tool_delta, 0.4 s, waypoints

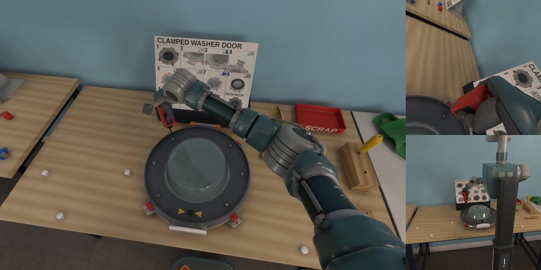R -131 559 485, 5 100 4, -67 1 75, 34, tips 29 23 124, 20 73 125, 3 70 125, -12 65 121, -27 88 110. Base. Camera 1605, 0 82 57, 100 0 0

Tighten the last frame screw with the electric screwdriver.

R499499505501500499485t497527492i500480495m500493498r500500500l499500499 B500499500
